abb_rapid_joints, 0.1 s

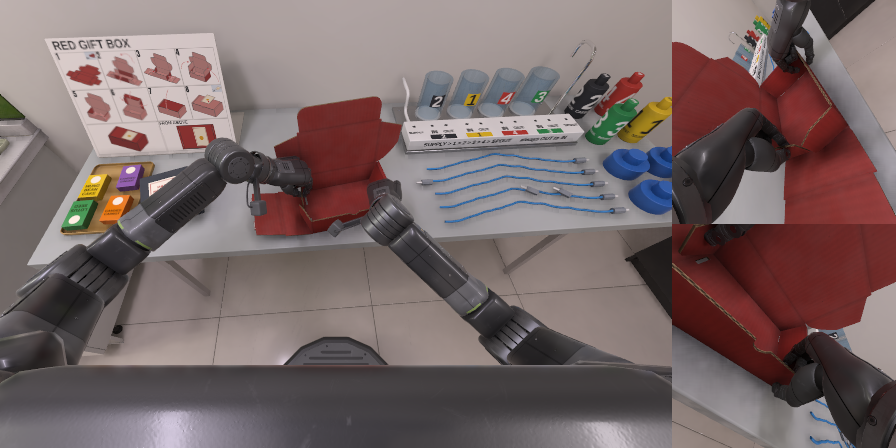R joints 19 18 -44 111 -16 -85 31, 454 -119 891, 21 -31 -93, 97 15 17, 11, tips 14 27 125, 16 62 124, 7 44 73, -10 40 65, -21 39 58. L joints 40 35 -50 96 62 -56 -30, 488 91 908, 21 -3 -98, -36 93 -11, 0, tips 12 -44 123, 16 -54 126, 6 -45 63, -10 -43 56, -22 -42 51. Torso joints 378. Base. Head 0 58. Camera 56 2 1456, 53 0 -85, 0 -100 0
T_ROB_R: MoveAbsJ [19.3,17.5,-44.1,111.2,-16.1,-84.6,31.1], vmax, fine, tool0;
T_ROB_R: g_MoveTo 11.2;
T_ROB_R: Set_thumb [14.2,26.8,124.6];
T_ROB_R: Set_index [16.4,62.2,124.5];
T_ROB_R: Set_middle [6.7,43.8,72.6];
T_ROB_R: Set_ring [-10.1,40.4,65.2];
T_ROB_R: Set_little [-21.3,39.2,58.3];
T_ROB_L: MoveAbsJ [40.2,34.5,-49.6,96.3,62.2,-56.1,-30.5], vmax, fine, tool0;
T_ROB_L: g_MoveTo 0.0;
T_ROB_L: Set_thumb [11.8,-44.5,123.2];
T_ROB_L: Set_index [16.2,-54.5,125.5];
T_ROB_L: Set_middle [6.3,-45.0,62.6];
T_ROB_L: Set_ring [-9.8,-42.8,56.1];
T_ROB_L: Set_little [-21.6,-41.5,51.0];
Set_torso [378.0];
Set_base [0.0,0.0,0.0];
Set_head [0.0,58.0];

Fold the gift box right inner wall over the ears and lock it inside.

T_ROB_R: MoveAbsJ [19.2,18.3,-43.1,110.9,-13.6,-84.3,30.3], vmax, fine, tool0;
T_ROB_R: g_MoveTo 8.6;
T_ROB_R: Set_thumb [15.2,31.8,123.0];
T_ROB_R: Set_index [15.4,62.2,124.0];
T_ROB_R: Set_middle [6.7,43.6,72.7];
T_ROB_R: Set_ring [-10.4,40.6,64.1];
T_ROB_R: Set_little [-21.0,39.2,58.4];
T_ROB_L: MoveAbsJ [39.9,34.2,-50.1,95.0,62.2,-56.1,-31.1], vmax, fine, tool0;
T_ROB_L: Set_thumb [19.8,-77.5,104.2];
T_ROB_L: Set_index [23.8,-19.9,104.5];
T_ROB_L: Set_middle [6.2,-44.4,63.2];
T_ROB_L: Set_ring [-9.9,-43.0,55.9];
T_ROB_L: Set_little [-21.3,-41.5,51.2];
Set_base [0.1,0.0,0.0];
